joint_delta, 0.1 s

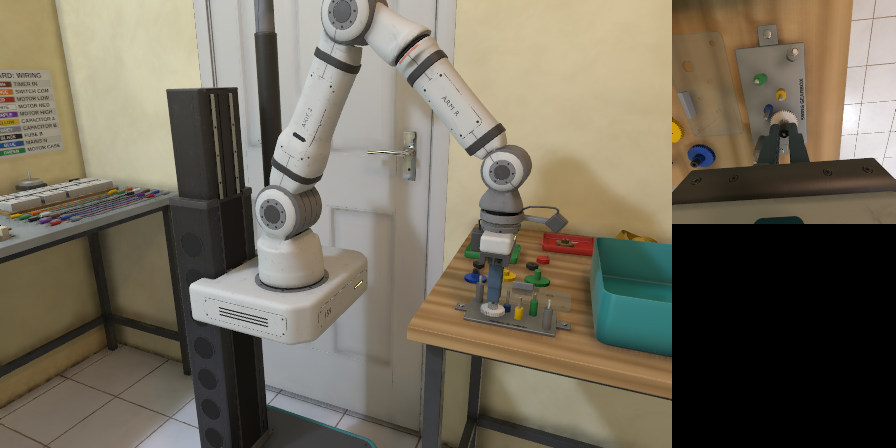R joints 2 18 120 0 42 -3, 494 -15 867, -1 0 -100, 1 -100 0, 11. Torso joints 405. Base. Camera 594 -821 1236, -44 85 -29, 89 45 -2

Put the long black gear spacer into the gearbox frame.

R499507502500489501489 B500500500
